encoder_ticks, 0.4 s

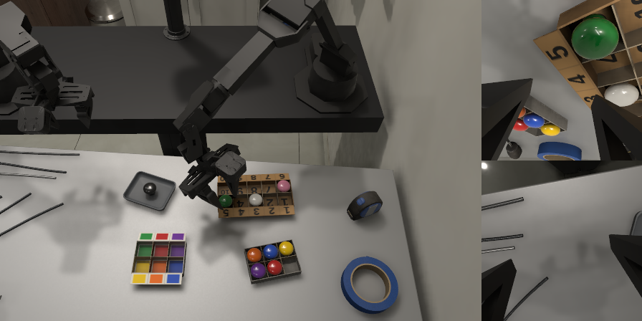R joints 49 8 97 2 75 48, 314 -172 169, -2 2 -100, -1 100 2, 66. L joints 49 35 80 -31 73 109, 449 174 67, 33 38 -86, -75 66 1, 42. Camera 865 195 805, -58 1 -82, 1 100 0
2602,2141,3147,2069,2906,2593,66,2608,2451,2955,1690,2875,3291,42

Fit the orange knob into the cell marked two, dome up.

2602,2141,3146,2069,2906,2593,66,2501,2518,2826,1690,2895,3203,42
